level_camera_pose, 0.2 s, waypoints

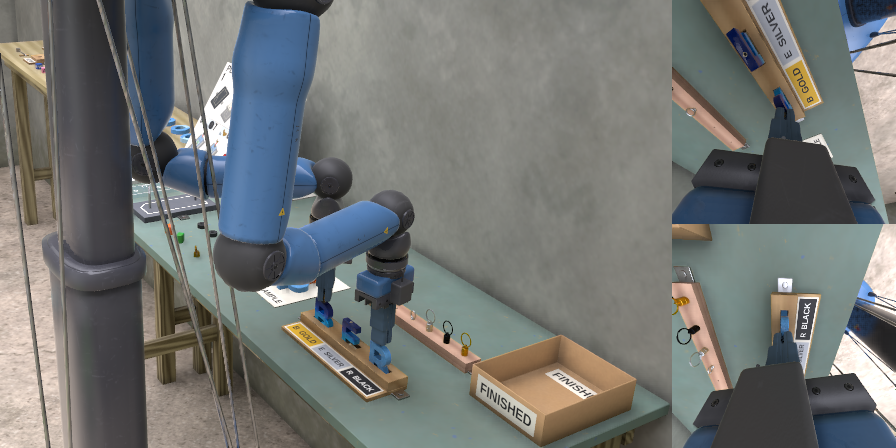R 113 775 1378, 0 100 0, -69 0 -72, 2. L 16 775 1529, -1 100 1, -99 -1 12, 2. Base. Camera 860, 2 38 92, 100 -5 0
R528694595500600500431500428002 L504694632499600501401499512002 B500500500

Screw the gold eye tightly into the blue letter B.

R528694594500600500406500467000 L504694632500600500417500555000
